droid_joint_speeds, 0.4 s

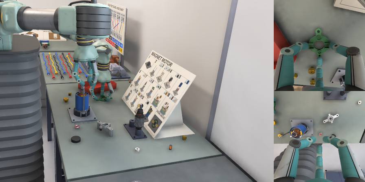R joints 98 45 -101 136 -126 100 1, 373 -181 1001, 9 -1 -100, -51 -86 -3, 23, tips 0 -20 147, 17 10 147, -17 10 147. L joints 70 21 -94 86 -136 93 -13, 507 83 817, 0 0 -100, 62 -78 0, 57, tips 0 39 147, 34 -22 147, -26 -15 145. Torso joints 418. Base. Camera 136 -1222 1378, 37 86 -36, 93 -37 8

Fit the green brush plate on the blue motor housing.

[0.10, 0.55, -0.12, -0.13, 0.16, 0.00, -0.71, 0.84, 0.000, 0.000, 0.000, 0.000, 0.000, 0.000, 0.000, 0.000, 0.000, 0.05, 0.02, 0.00, 0.05, 0.02, 0.05, 0.01, 0.70, 0.000, 0.000, 0.000, 0.003, 0.003, 0.000, 0.000, 0.000, 0.000, 0.000, 0.000, 0.000, 0.000]
